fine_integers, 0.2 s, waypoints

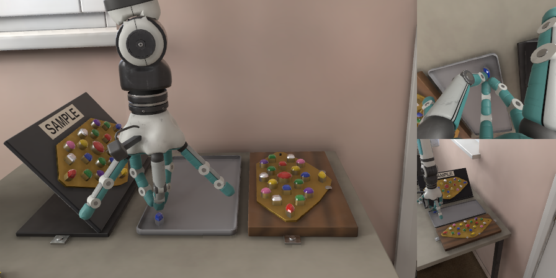R 458 59 786, 0 0 -100, -33 94 0, 5, tips 0 -10 147, 112 -37 130, 7 8 147, -7 8 147, -110 -36 132. Base. Camera 598 -587 1100, -8 95 -31, 100 6 -5
45830,5916,78599,-5210,30980,6,507,0,-990,14667,11188,-3666,13000,696,826,14731,-723,816,14718,-11043,-3584,13150,0,0,0

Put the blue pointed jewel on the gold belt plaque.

45795,5844,78519,-5239,30993,9,388,0,-1024,14721,11244,-3695,12943,558,805,14694,-588,797,14682,-11293,-3650,12882,1,1,0
